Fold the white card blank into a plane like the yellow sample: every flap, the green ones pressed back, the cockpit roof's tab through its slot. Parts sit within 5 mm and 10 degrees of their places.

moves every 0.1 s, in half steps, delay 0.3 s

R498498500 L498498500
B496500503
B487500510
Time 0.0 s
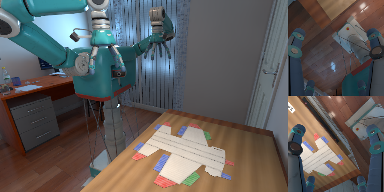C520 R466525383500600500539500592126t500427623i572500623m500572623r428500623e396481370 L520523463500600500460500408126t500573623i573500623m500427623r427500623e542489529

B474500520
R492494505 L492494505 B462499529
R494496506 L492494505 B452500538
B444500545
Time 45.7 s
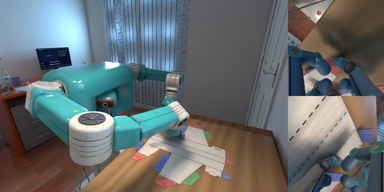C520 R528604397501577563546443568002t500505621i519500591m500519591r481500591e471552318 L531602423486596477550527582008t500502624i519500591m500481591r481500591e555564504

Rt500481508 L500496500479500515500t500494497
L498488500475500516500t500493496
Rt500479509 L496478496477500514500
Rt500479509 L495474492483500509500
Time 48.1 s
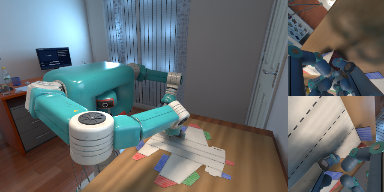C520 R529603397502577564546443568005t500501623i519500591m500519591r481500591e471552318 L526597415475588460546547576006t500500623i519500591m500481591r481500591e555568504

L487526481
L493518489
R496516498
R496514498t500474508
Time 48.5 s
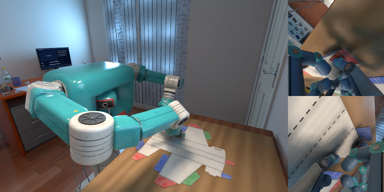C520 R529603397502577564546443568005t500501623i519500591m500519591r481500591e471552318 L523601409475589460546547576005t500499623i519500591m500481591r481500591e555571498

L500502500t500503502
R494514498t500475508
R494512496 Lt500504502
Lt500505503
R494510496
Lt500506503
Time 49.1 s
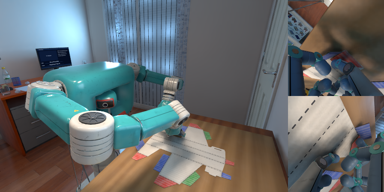C520 R529603397502577564546443568007t500499623i519500591m500519591r481500591e472552318 L523602409475588460546547576003t500497622i519500591m500481591r481500591e554571498

R494510496
R494510496 Lt500507504
hold
R494508496t500477508 Lt500507504
Rt500478508 L500502500500500500500t500508504
R494508496
L500502500t500508504
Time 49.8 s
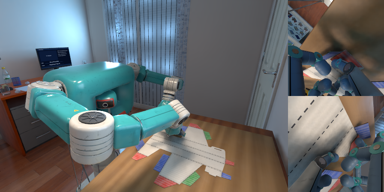C520 R529602397502577564546443568009t500497623i519500591m500519591r481500591e472551318 L522602409475588460546547576004t500498622i519500591m500481591r481500591e554571498

R496508496t500481507 Lt500509505
hold
R496508498t500484506 L500502500
R494508498t500486505 Lt500509505
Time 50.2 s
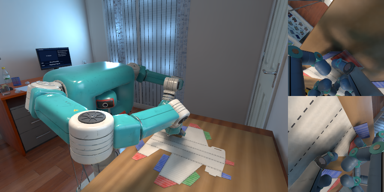C520 R529602397502577564546443568011t500495625i519500591m500519591r481500591e472551318 L522602409475588460546547575004t500498622i519500591m500481591r481500591e554572498

Lt500510505
R496508498t500488505
hold
Lt500511505
R496506498 L500502500
R496502500t500487504 L504492500
R496498500t500488504 L508478503500498500500
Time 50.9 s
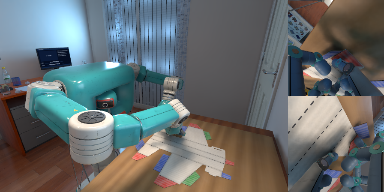C520 R529602397502577564546443568009t500497626i519500591m500519591r481500591e471551318 L522602409475588460546547575005t500499623i519500591m500481591r481500591e554571498

R496494500 L513472513500496498500
R496492498t500491503 L514474525t500501500
R498492498t500493502 L516482529500500500500t500493497
R498490500t500496501 L514490527t500492496
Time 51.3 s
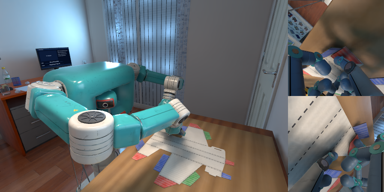C520 R528601397501577563547443568012t500494627i519500591m500519591r481500591e471551318 L524599409476588459545547576014t500508627i519500591m500481591r481500591e555569499

R498488500 L514496527
R496486500t500506497 L514496527t500497498
R485490487492500499500t500511495e496474494 L509478513502502504500
R472494470480502501500t500511495e487458485 L503460492503504510500
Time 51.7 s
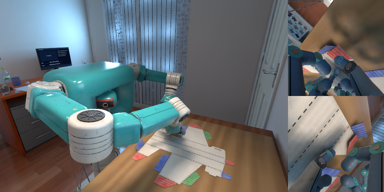C520 R528599397501578563547444568018t500488629i519500591m500519591r481500591e471550317 L527596415476588459545547576008t500502624i519500591m500481591r481500591e554567506

R459496455474502500500e476452476 L497460462503504512500
R450498446474502502500 L490472435501504512500
R444500440474502502500 L482488417501504512500
R440500436474500502500 L474496410501504512500
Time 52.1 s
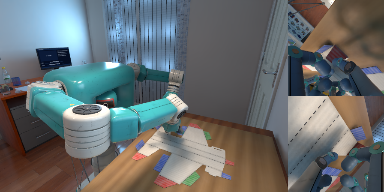C520 R524598392501583555547451573008t500498624i519500591m500519591r481500591e468542314 L529591416471587461544548576006t500500623i519500591m500481591r481500591e556564503

R436498434474500502500 L468498408501506510500
R435498431474502500500e450460471 L464498405501506510500
R435498431474502500500e448462472 L464502405501504512500
R434498435474500502500e449466477 L464508411503502512500
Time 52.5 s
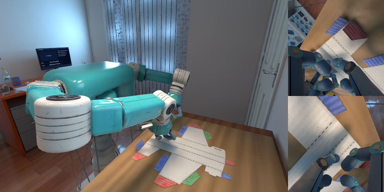C520 R512599378501592538548466581006t500500623i519500591m500519591r481500591e459534307 L525589398462585463541551575006t500500623i519500591m500481591r481500591e556566482

R436498444474500502500 L467522422501504512500
R439500452474502502500 L472536434501504512500
R448504462474502502500 L483544457501504512500
R458510471474502502500 L490548477501504510500
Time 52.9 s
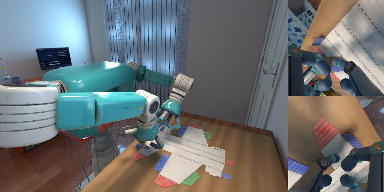C520 R498599363501598520549483585006t500500623i519500591m500519591r481500591e448527302 L517591378453582466539553575006t500500623i519500591m500481591r481500591e551568462

R473512484482500501500 L495540492500502506500
R490512495 L498526500500500502500
R498512500 L498518502
R500508502 L500516502
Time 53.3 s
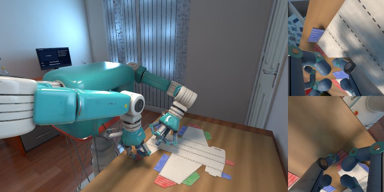C520 R488601355500600501551499586006t500500623i519500591m500519591r481500591e445524301 L514601369445578469537556574006t500500623i519500591m500481591r481500591e546573456

R500504502 L500512500
L500508500500500500500t500504503
hold
R500504502 Lt500507505
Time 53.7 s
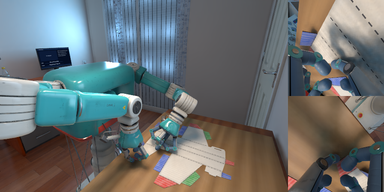C520 R488603354501600499551500586006t500500623i519500591m500519591r481500591e445525301 L514604370445577469537556574001t500495620i519500591m500481591r481500591e546575457

Lt500508505
R502504504 Lt500509506
R503504508t500499501 Lt500510506
R507504517 L498504500t500511506
R510504523502500500500 Lt500514507
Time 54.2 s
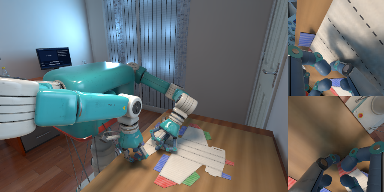C520 R488603354500600499551500586006t500500623i519500591m500519591r481500591e445525301 L514605369445577469537557574000t500494619i519500591m500481591r481500591e546575457

R509506519515500493500t500503499 Lt500515507
R504508506527500486500t500505498 Lt500514507
R498506498533500480500t500505498e434520467 Lt500515508
R498504498533500480500t500506497 Lt500515508
